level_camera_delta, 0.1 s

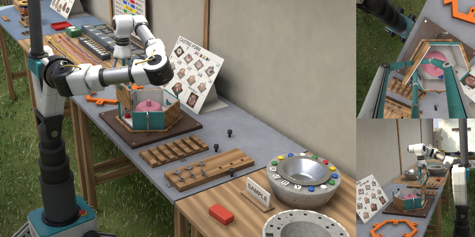R -252 926 2044, -4 100 -2, 85 4 52, 21, tips 0 -11 200, 17 9 200, -18 9 199. Base. Camera 1138, 0 47 88, 100 1 0

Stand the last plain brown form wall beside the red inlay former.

R500543500499500502485t500508497i498494499m502493499 B500500500
